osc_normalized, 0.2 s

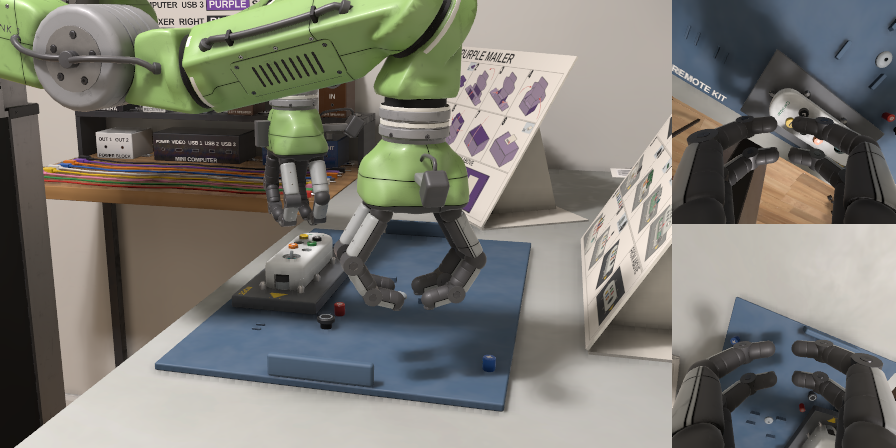R 564 -223 79, -2 0 -100, -91 -41 2, 15, tips 19 -16 131, 18 16 130, -18 16 130, -18 -16 130. L 366 47 71, 0 0 -100, 56 -83 0, 14, tips 19 15 131, 18 -15 131, -18 -13 130, -18 13 130. Base. Camera 692 -898 331, -27 93 -25, 96 28 -1

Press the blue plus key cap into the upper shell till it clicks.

[0.194, 0.157, -0.107, 0.003, -0.003, 0.288, 0.75, 0.000, 0.000, 0.000, 0.000, 0.000, 0.000, 0.000, 0.000, 0.000, 0.000, 0.000, 0.000, 0.069, 0.208, 0.074, -0.001, -0.002, 0.226, 0.78, 0.000, 0.000, 0.000, 0.000, 0.000, 0.000, 0.000, -0.006, 0.006, 0.000, 0.000, 0.000, 0.000, 0.000, 0.000]
